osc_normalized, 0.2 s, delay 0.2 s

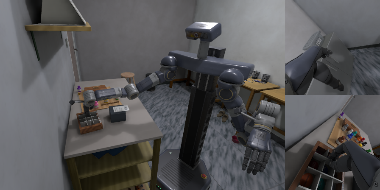R 597 -504 58, 0 -10 -100, -35 -93 9, 0, tips 15 42 124, 25 52 126, 6 53 125, -10 43 56, -22 42 51. L 341 420 172, 20 3 -98, -96 -17 -20, 96, tips 15 12 123, 21 -106 124, 4 -106 125, -13 -107 122, -28 -104 102. Base. Camera 975 439 680, -63 -64 -44, -72 69 3

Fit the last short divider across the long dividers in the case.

[-0.002, 0.001, -0.006, 0.000, 0.000, 0.000, 1.00, 0.000, 0.000, 0.000, 0.000, 0.000, 0.000, 0.000, 0.000, 0.000, 0.000, 0.000, 0.000, 0.000, 0.000, 0.000, 0.000, 0.000, 0.000, 0.000, 0.000, 0.000, -1.00, 0.000, 0.000, 0.000, 0.000, 0.000, 0.000, 0.000, 0.000, 0.000, 0.000, 0.000, 0.000, 0.000, 0.000, 0.000, 0.000, 0.000, 0.000]
